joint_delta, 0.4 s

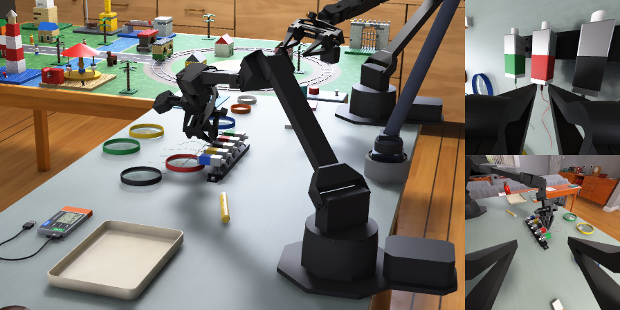R joints 40 -45 149 55 19 116, 253 -237 222, 49 76 -42, 85 -52 6, 66. L joints 46 50 52 -152 -66 -148, 417 -33 40, -15 -48 -87, 6 87 -49, 15. Camera -23 1682 640, 21 -92 -34, -97 -23 1

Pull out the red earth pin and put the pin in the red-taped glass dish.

L500501502501501498495
